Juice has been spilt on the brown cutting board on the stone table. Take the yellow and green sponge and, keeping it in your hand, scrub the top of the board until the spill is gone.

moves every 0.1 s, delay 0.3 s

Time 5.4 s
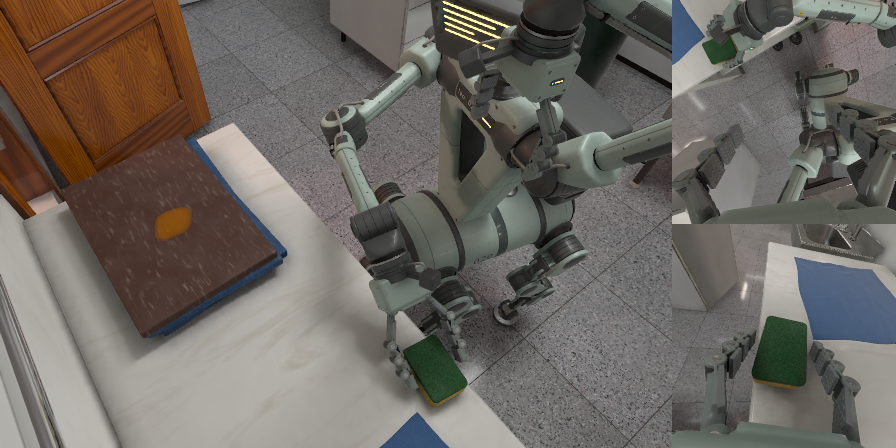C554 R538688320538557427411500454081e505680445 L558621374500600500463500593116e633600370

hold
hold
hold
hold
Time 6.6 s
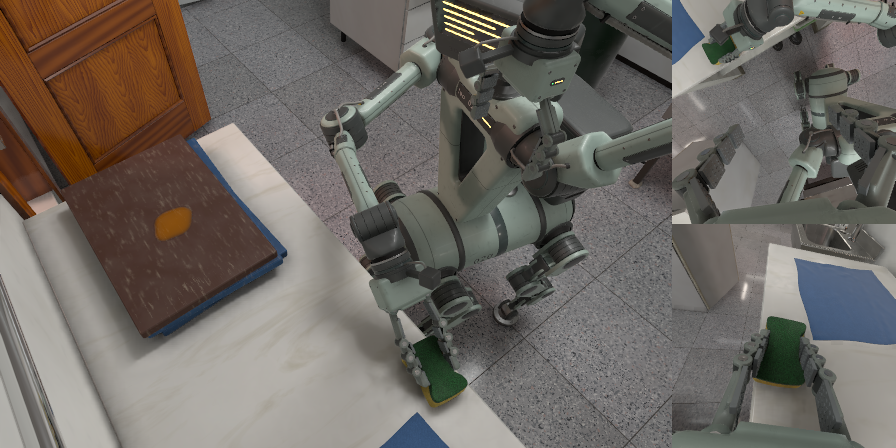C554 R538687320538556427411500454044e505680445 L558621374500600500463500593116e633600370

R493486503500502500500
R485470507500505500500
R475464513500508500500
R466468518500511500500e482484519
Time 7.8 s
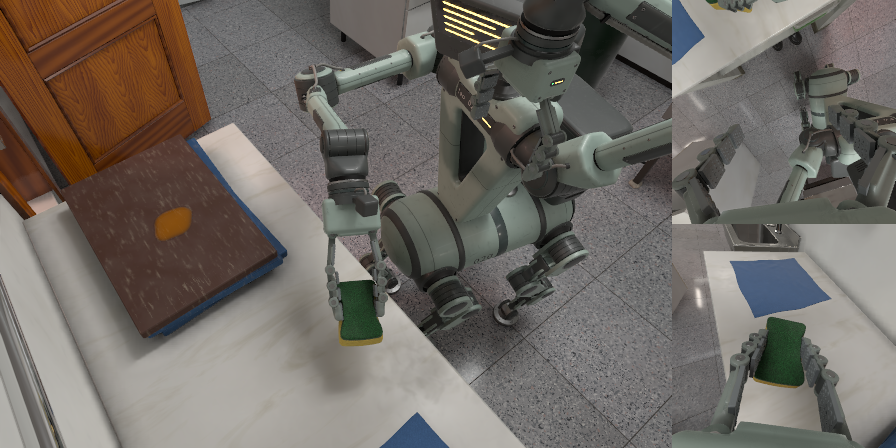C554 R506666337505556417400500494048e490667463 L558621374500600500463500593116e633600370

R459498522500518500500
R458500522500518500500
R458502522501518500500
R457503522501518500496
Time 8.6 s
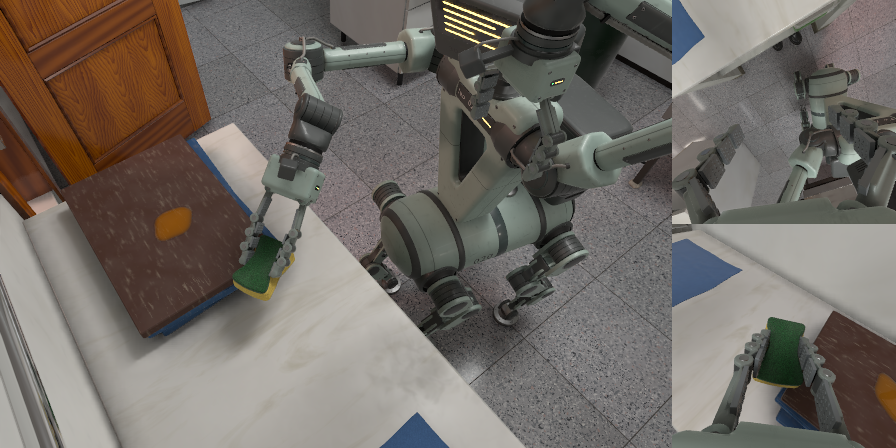C554 R468665357461557427412500547042e483661479 L558621374500600500463500593116e633600370

R455513524500512500500
R458516522500509500500
R467516517
R479512511
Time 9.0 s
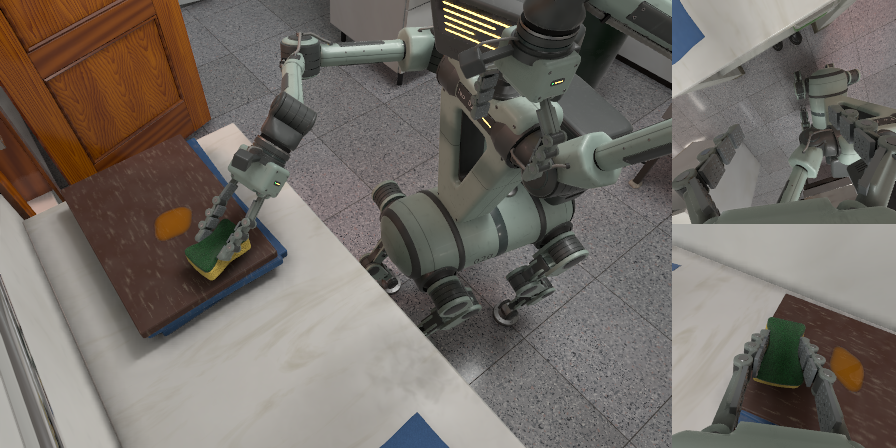C554 R448669368445557438425500567043e481662485 L558621374500600500463500593116e633600370

R489509507
hold
R498506501502501500500
hold
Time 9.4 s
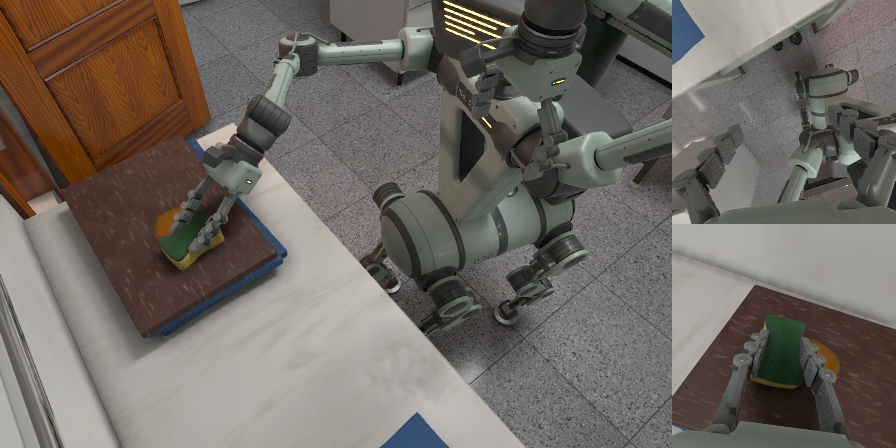C554 R436673375442556441429501571044e479666491 L559621374500600500463500593116e633600370

hold
R480505508
R462505517
R458505527
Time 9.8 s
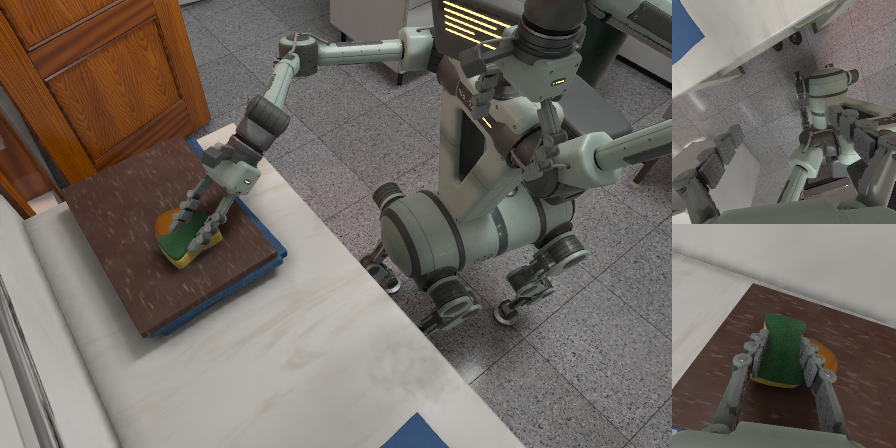C554 R436674375441556442430500571044e479666491 L559621374500600500463500593116e633600370

R463504533
R469504539
R481505538
R506505517
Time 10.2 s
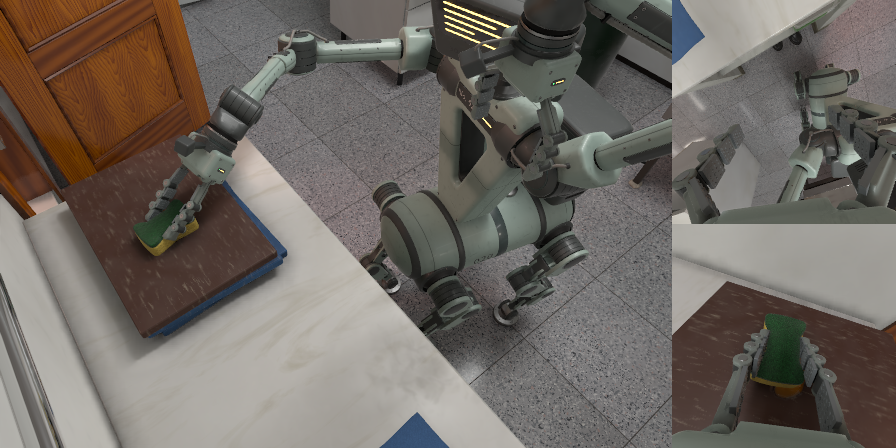C554 R422674383441556442430500571044e478667496 L559621374500600500463500593116e633600370

R529504493
R540504475
R539504465
R531504459
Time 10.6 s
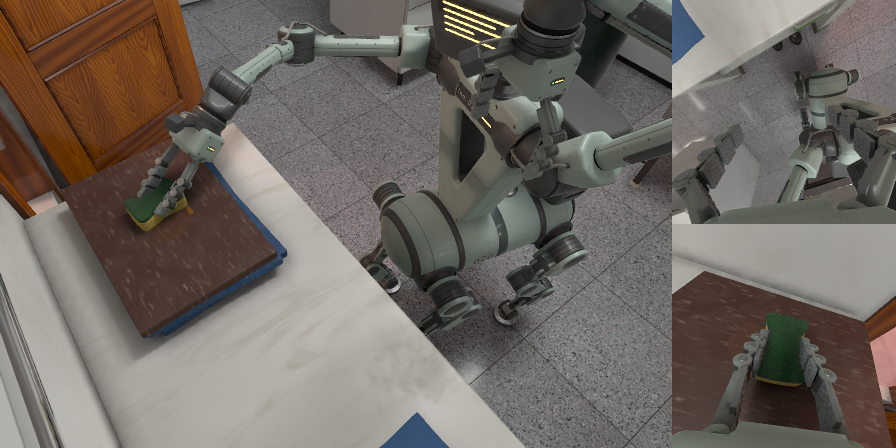C554 R419674394441556442430500571044e477669507 L558621374500600500463500593116e633600370

R520504460
R496504480500499499500
R473504505
R462505523
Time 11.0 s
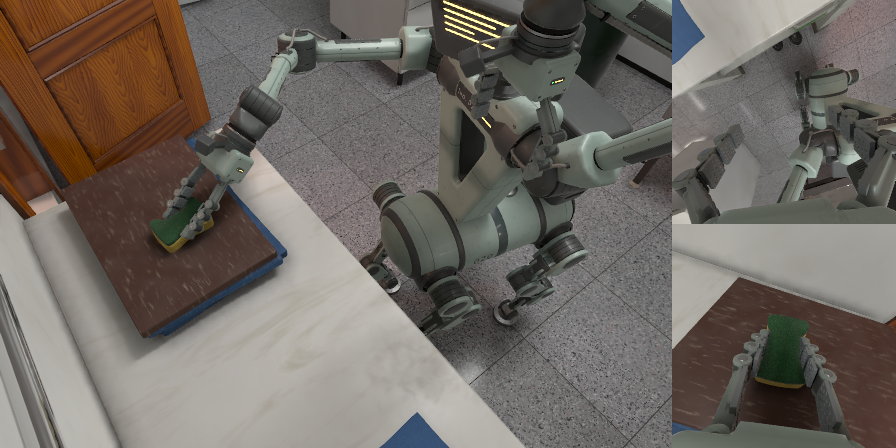C554 R432674380441556443430500572044e478668497 L558621374500600500463500593116e633600370

R463504532
R470504538
R481505538
R506504518
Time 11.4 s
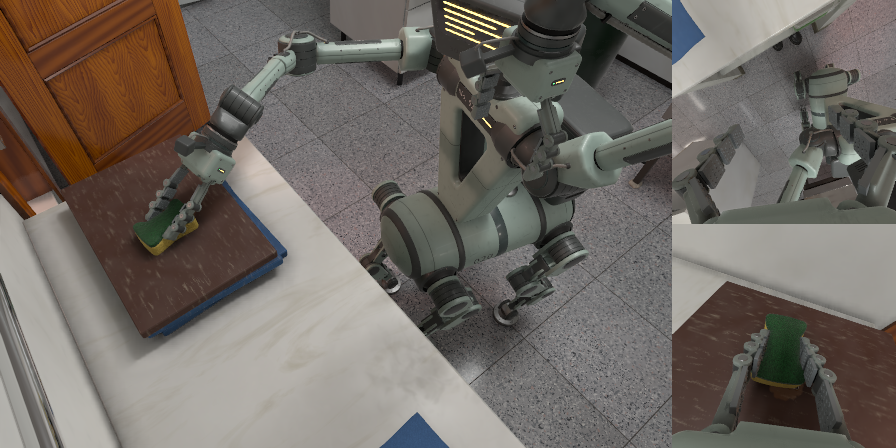C554 R422674383441556442430500571044e478668495 L559621374500600500463500593116e633600370

R529504493
R539505474e501494486
R539504465
R532504459
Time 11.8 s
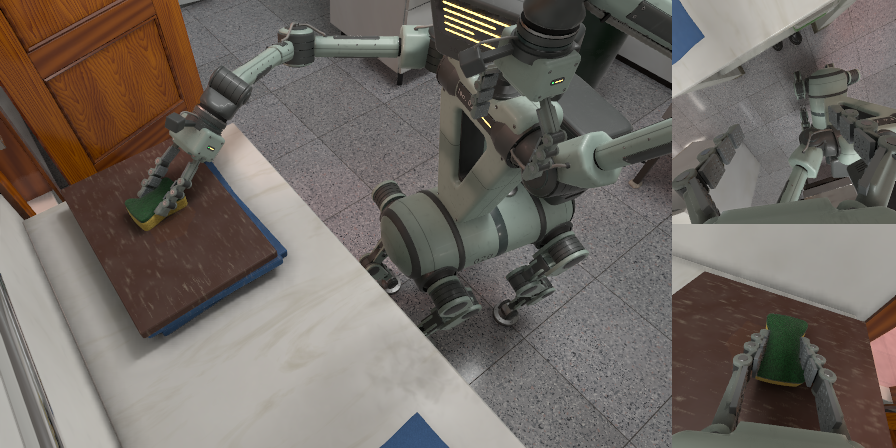C554 R419674394441556442430501571044e477670507 L558621374500600500463500593116e633600370

R526503457
R528495465501497499500
R535487473500495499500
R542485476500491500500
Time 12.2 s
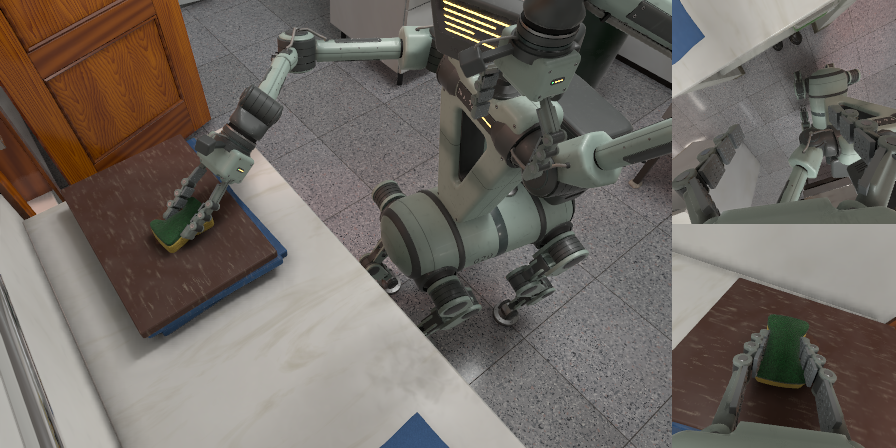C554 R433674380441556442430500572044e478667497 L558621374500600500463500593116e633600370

R542487477500488500500
R526492486
R509497496500497500500
hold
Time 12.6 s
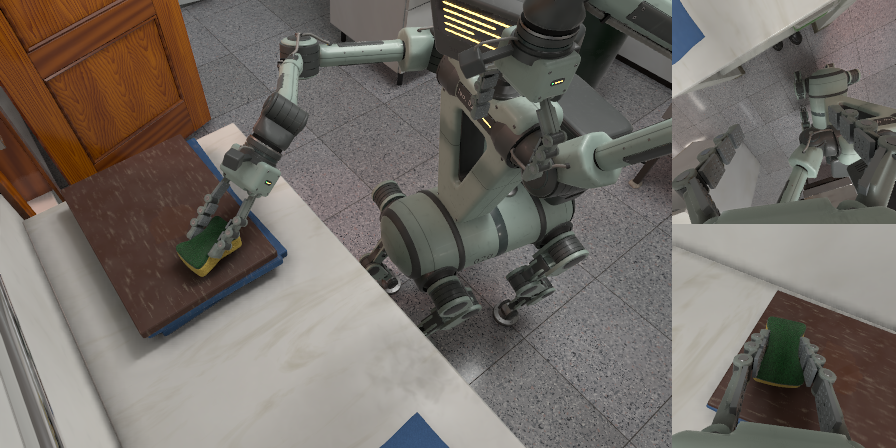C554 R448669368447557437423499564044e480664487 L558621374500600500463500593116e633600370

hold
R520498489499493500500
R540495478500486500500
R546495475500483500500
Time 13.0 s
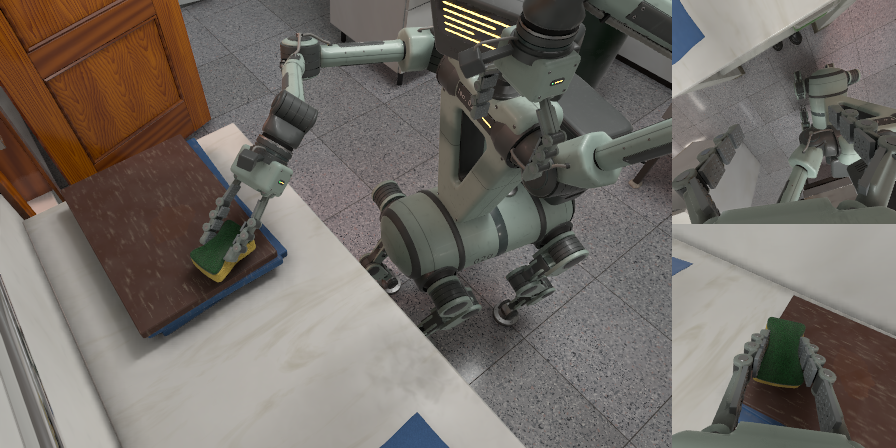C554 R453668366450557435420500561044e481663485 L558621374500600500463500593116e633600370

R543497477500482500500
R542499478500482500500
R541499478500482500500
R540501479500482500500
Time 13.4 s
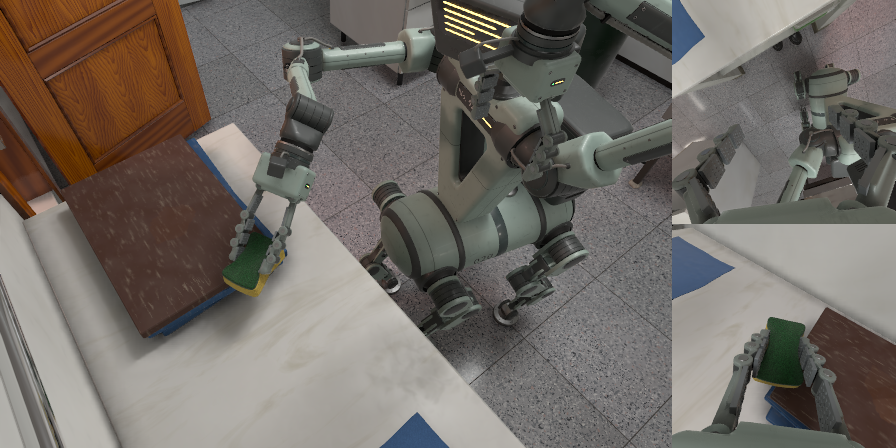C554 R469666357465557425410500543044e482663481 L558621374500600500463500593116e633600370

R539502479500482500500
R540503479500482500500
R540504479499483499500
R541506480499483499500
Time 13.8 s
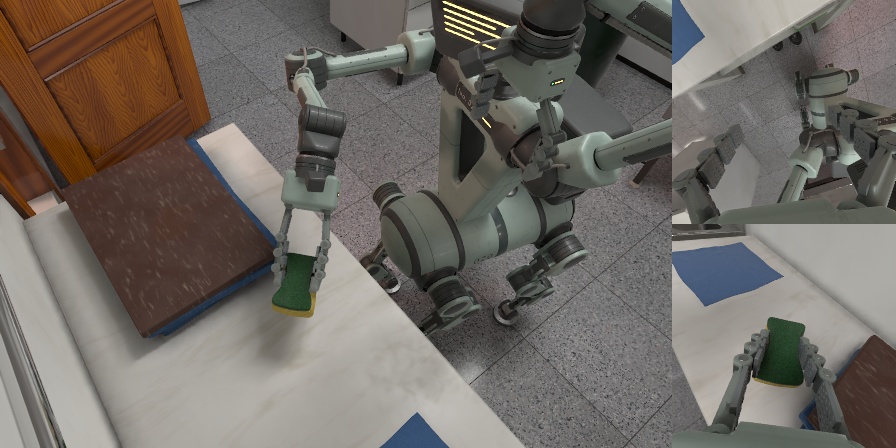C554 R487666347486557419401499516044e484665475 L558621374500600500463500593116e633600370

R542507479500482500500
R543509478500482500500
R544512477500483500500
R543515478500484500500
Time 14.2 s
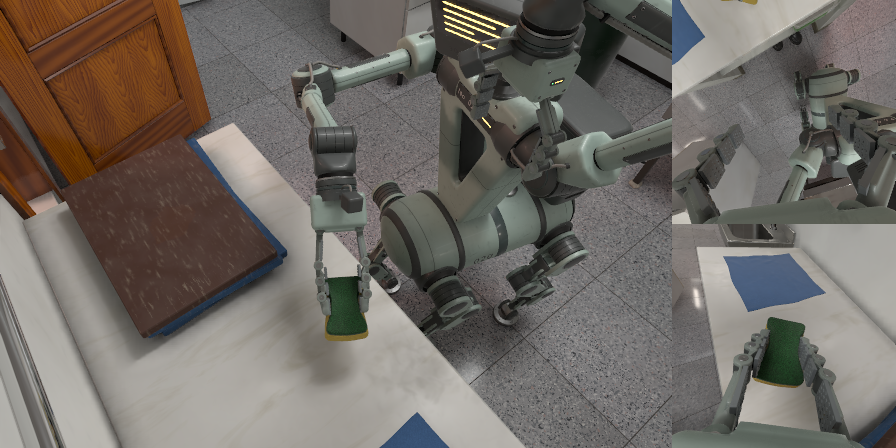C554 R505668337509557418401500489044e488668466 L558621374500600500463500593116e633600370

R543519479499486500500
R539525480499489500500
R534529482500491500500
R523527488500495500500
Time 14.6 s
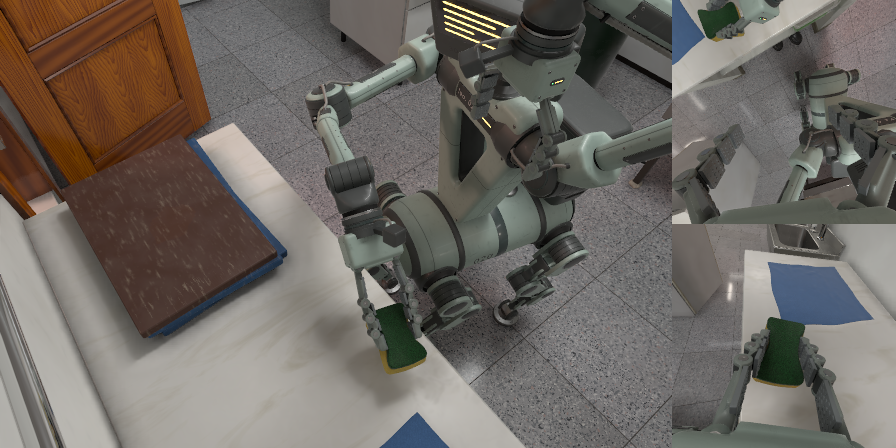C554 R525674327530557423407500464044e497671453 L558621374500600500463500593116e633600370

R512522494
R504512498
hold
hold
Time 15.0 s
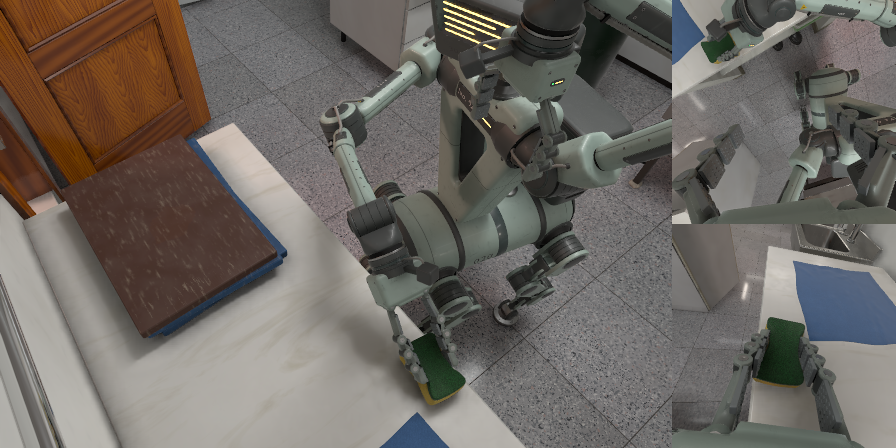C554 R538686320538557427411500454043e504678445 L558621374500600500463500593116e633600370

hold
R500502500500500500533
hold
R500501500
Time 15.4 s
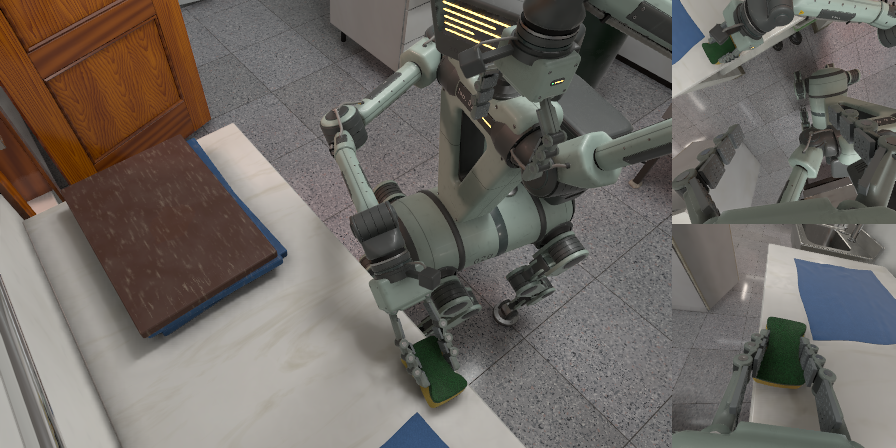C554 R538687320538556427411500454044e504679445 L558621374500600500463500593116e633600370

hold
hold
hold
R500500500
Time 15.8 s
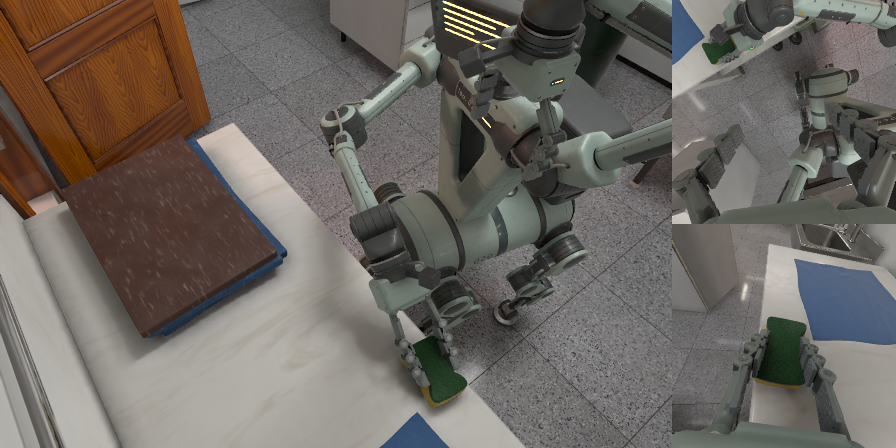C554 R538688320538556427411500454047e504680445 L558621374500600500463500593116e633600370

hold
R499498501500500500521
R495488509
R491477518500500500534
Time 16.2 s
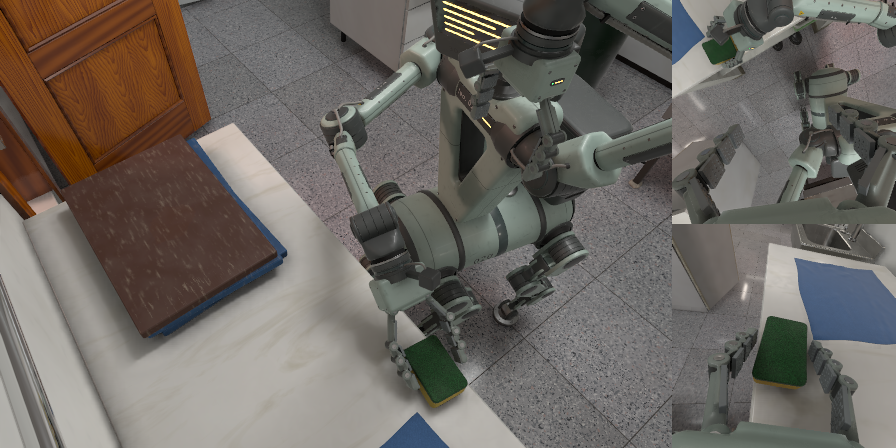C554 R538688320538556427411500454077e504680445 L558621374500600500463500593116e633600370

R486469526
R484466530
R484469529
R487474525
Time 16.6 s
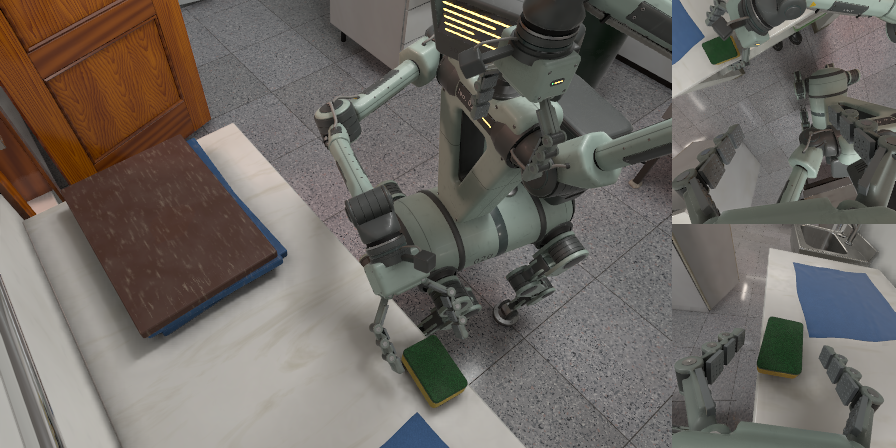C554 R536681325538556427411500454112e501678448 L558621374500600500463500593116e633600370

R492485515
R497495505
hold
hold
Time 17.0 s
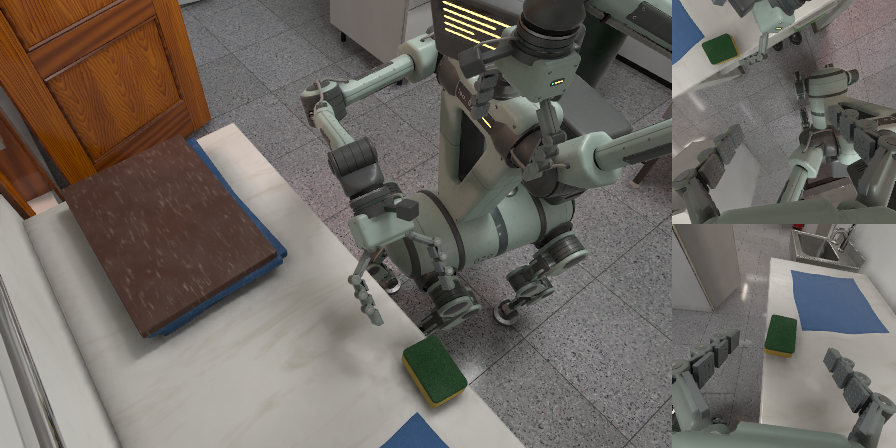C554 R529668337538556426411500454116e494672457 L558621374500600500463500593116e633600370

hold
hold
hold
hold
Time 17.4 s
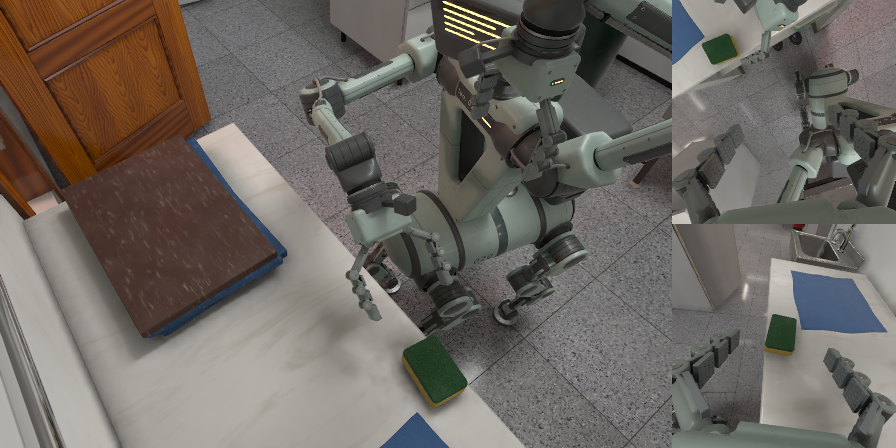C554 R529668338538556427411500454116e493672458 L558621374500600500463500593116e633600370

hold
hold
hold
hold
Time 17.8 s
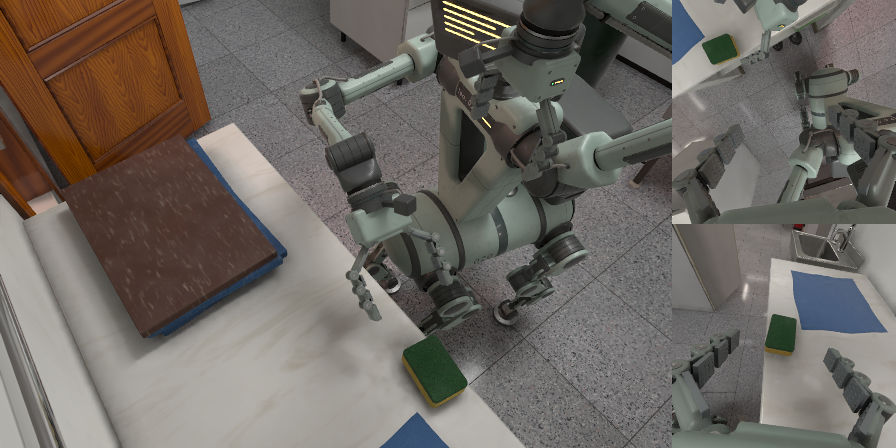C554 R529668338538556427411500454116e493672458 L558621374500600500463500593116e633600370

hold
hold
hold
hold
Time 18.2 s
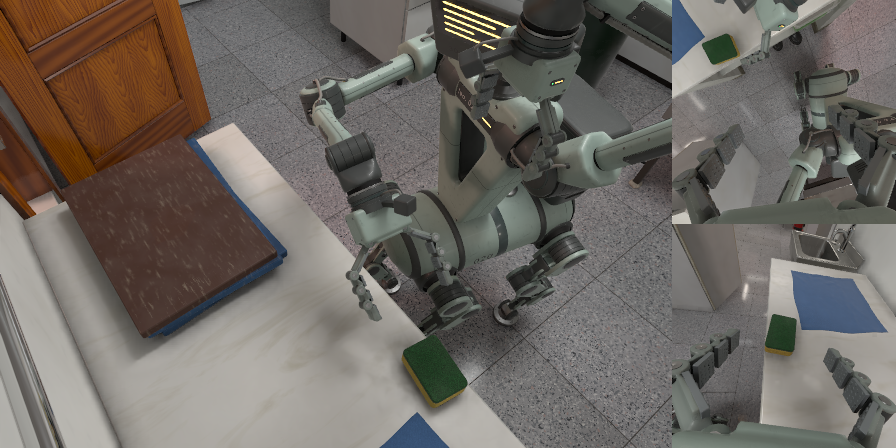C554 R529668338538556427411500454116e493672458 L558621374500600500463500593116e633600370

hold
hold
hold
hold
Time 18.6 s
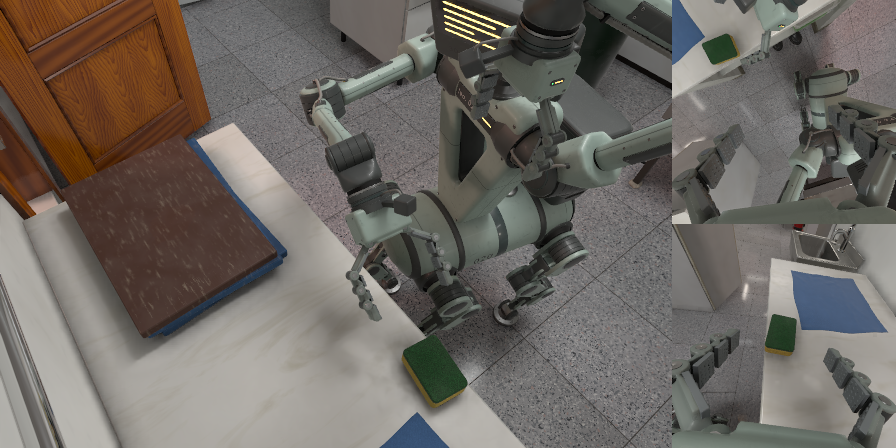C554 R529668338538556427411500454116e493672458 L558621374500600500463500593116e633600370

done
